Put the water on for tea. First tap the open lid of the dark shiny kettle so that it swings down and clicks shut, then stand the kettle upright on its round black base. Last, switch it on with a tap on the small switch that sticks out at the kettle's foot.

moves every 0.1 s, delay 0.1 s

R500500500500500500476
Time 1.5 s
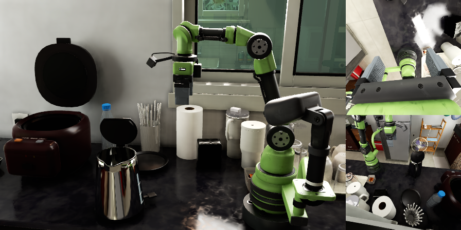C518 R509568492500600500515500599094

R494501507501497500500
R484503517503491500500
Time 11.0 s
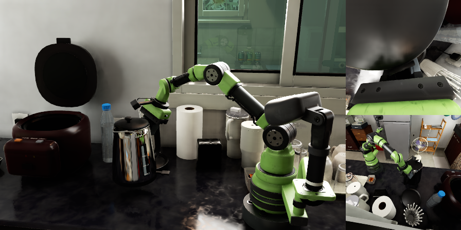C518 R477612542459591506434466567026

R522496531497525501500
R520497529497525502500
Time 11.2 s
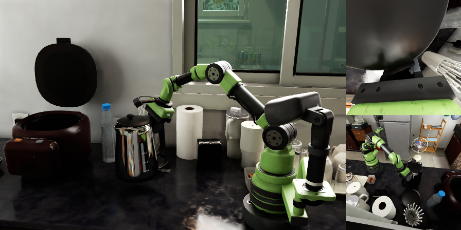C518 R481612547461591512443466575026

R519497527498525502500
R517498524498525502500
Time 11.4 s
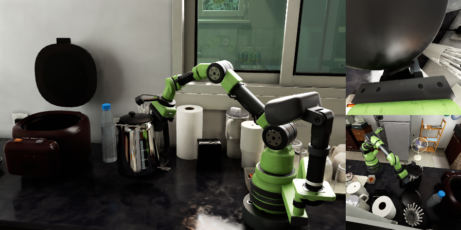C518 R484612552463591517454466582026

R516498523498525502500
R515498521498525503500
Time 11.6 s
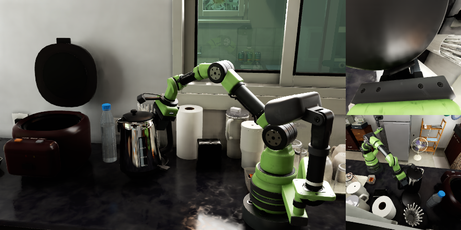C518 R487612556467592522466466588026

R513498519498525503500
R511498516498524503500
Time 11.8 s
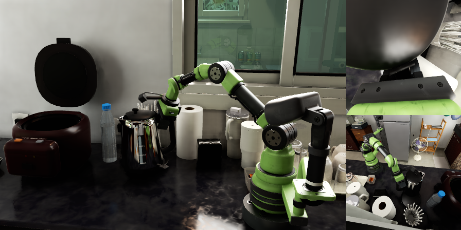C518 R490613560470592527478466592026

R510499514498524503500
R508499511499524503500
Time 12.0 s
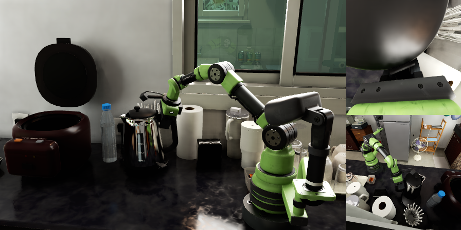C518 R492613563475592531491466594026

R506500509499524503500
R504500506499522503500
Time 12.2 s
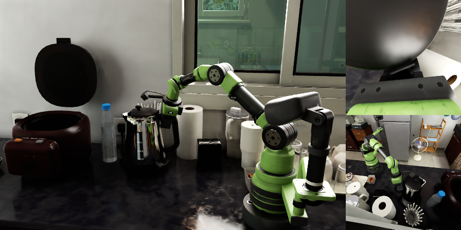C518 R493614565479592534504466594026

R502500503499520503500
R501499502500517503500
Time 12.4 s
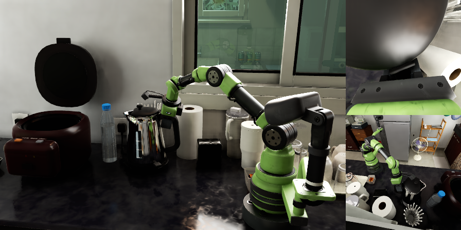C518 R494614566483592536513466593026

R500498501500513504500
R499497500500508504500
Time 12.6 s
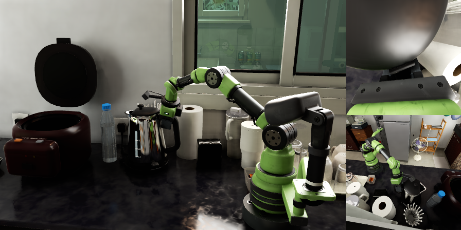C518 R495615567489592538526466591026

R499496500501504505500
R498495500502501505500
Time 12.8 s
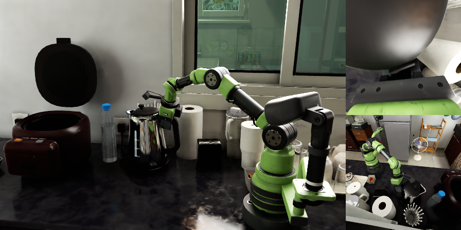C518 R495615567490592538531467589026

R498495500503500505500
R498495500502500505500
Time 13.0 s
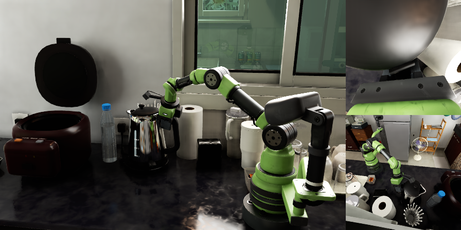C518 R495615567490592539532466588026

hold
R499496500502500504500
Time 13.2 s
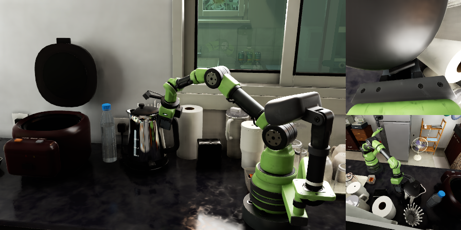C518 R495615567489591540533466588026

hold
hold
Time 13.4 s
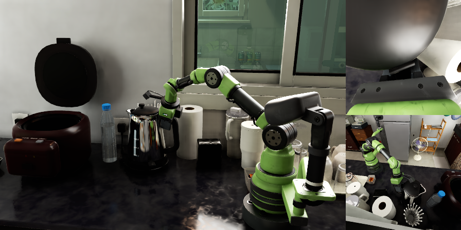C518 R495615567489591540533465588026

hold
hold
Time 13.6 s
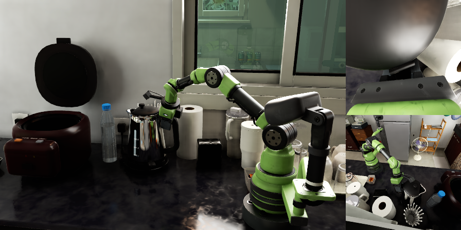C518 R495615567489591541533465588026

R499495501501500504500
hold
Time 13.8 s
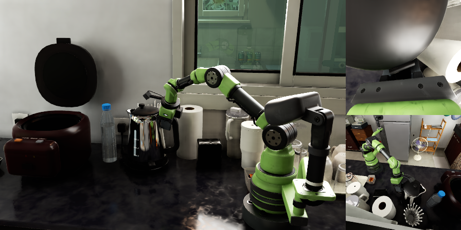C518 R495615566489591541533465588026

R499499500
R499504500500500504500
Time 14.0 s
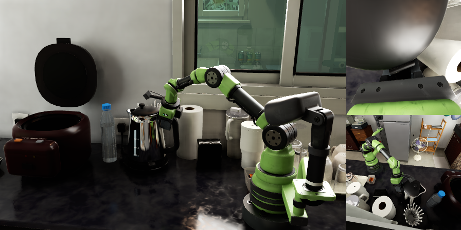C518 R495615567488591541533465588026

R499509499
R499510499
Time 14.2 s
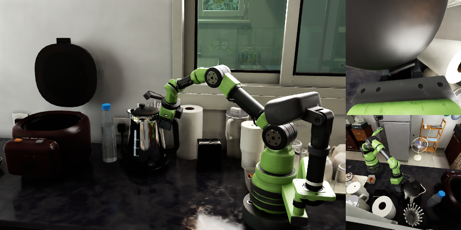C518 R495616567488590541533465588026

R499508500
R499504500
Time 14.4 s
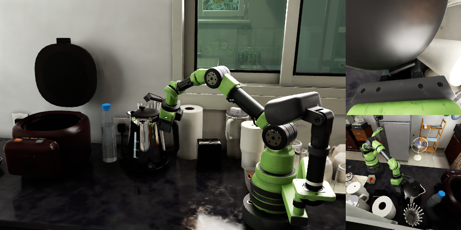C518 R495618566487591540533465588026

R498501500
R498499500
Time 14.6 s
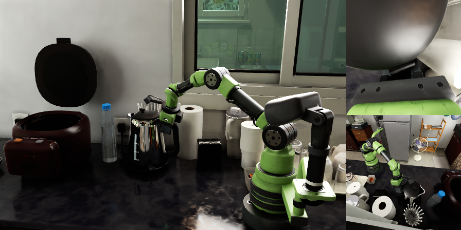C518 R495620567488591540533465588026

R499503500499500500540
R499503500499500500540
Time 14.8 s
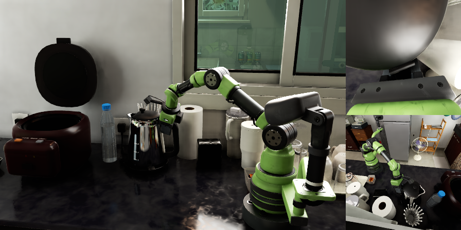C518 R495620567487590541533465588026

R500504499499500500538
hold
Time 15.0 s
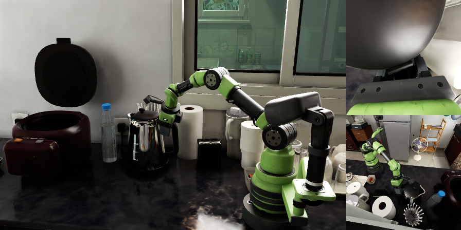C518 R495620567487591541533465588056

R501502500
hold
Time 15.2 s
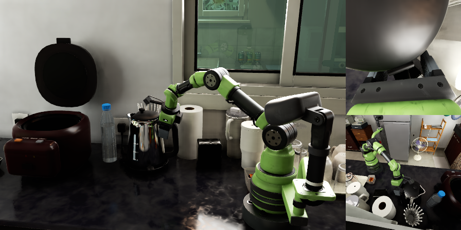C518 R495621567487591540533466588072

hold
hold
